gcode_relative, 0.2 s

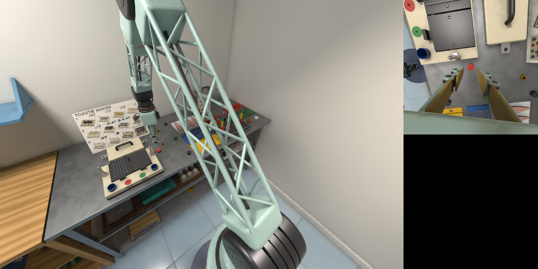R 791 26 115, -1 1 -100, 96 -28 -2, 48. Base. Camera 49 161 743, 63 -44 -64, -57 -82 0

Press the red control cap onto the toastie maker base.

G91 G1 X0.5 Y-0.3 Z-29.1
